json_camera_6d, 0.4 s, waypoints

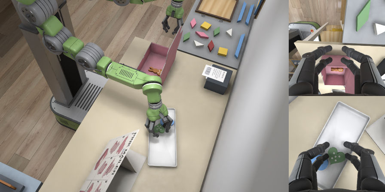R 73 158 1231, 16 79 59, -89 38 -26, 35, tips 19 -26 146, 18 25 146, -18 30 148, -18 -30 148. L 151 -375 1502, -11 68 73, 93 34 -18, 24, tips 18 20 146, 18 -20 147, -18 -20 147, -18 19 147. Base. Camera 1179, 2 -53 -85
{"right": {"position": [0.073, 0.158, 1.231], "rotation": [0.430, 0.480, -0.764, -0.888, 0.379, -0.261], "gripper": 0.035, "thumb": [0.019, -0.026, 0.146], "index": [0.018, 0.025, 0.146], "middle": [-0.018, 0.030, 0.148], "ring": [-0.018, -0.030, 0.148]}, "left": {"position": [0.151, -0.375, 1.502], "rotation": [0.365, -0.652, 0.665, 0.925, 0.335, -0.178], "gripper": 0.024, "thumb": [0.018, 0.020, 0.146], "index": [0.018, -0.020, 0.147], "middle": [-0.018, -0.020, 0.147], "ring": [-0.018, 0.019, 0.147]}, "base": [0.000, 0.000, 0.000]}

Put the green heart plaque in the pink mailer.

{"right": {"position": [0.043, 0.079, 1.247], "rotation": [0.755, 0.255, -0.604, -0.582, 0.683, -0.440], "gripper": 0.036, "thumb": [0.019, -0.026, 0.147], "index": [0.018, 0.026, 0.147], "middle": [-0.018, 0.011, 0.143], "ring": [-0.018, -0.011, 0.143]}, "left": {"position": [0.151, -0.376, 1.503], "rotation": [0.364, -0.652, 0.665, 0.925, 0.334, -0.179], "gripper": 0.024, "thumb": [0.018, 0.020, 0.147], "index": [0.018, -0.020, 0.147], "middle": [-0.018, -0.020, 0.147], "ring": [-0.018, 0.020, 0.147]}, "base": [0.001, 0.000, 0.000]}
